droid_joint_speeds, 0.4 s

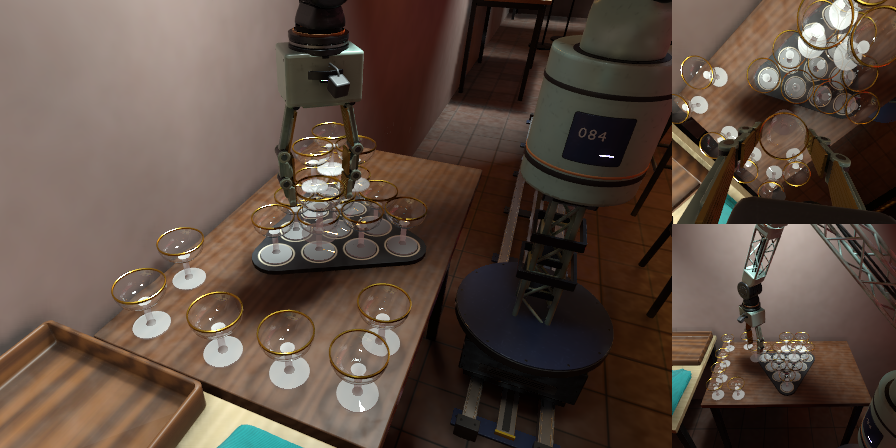R joints 38 46 107 1 26 101, 627 -472 233, 2 -1 -100, -64 77 -2, 87. Torso joints 244. Base. Camera 1268 -163 647, -75 -33 -57, -40 92 0

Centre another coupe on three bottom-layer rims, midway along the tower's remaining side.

[0.19, -0.17, 0.33, 0.00, -0.16, -0.18, 0.56, 0.000, 0.000, 0.000, 0.000]
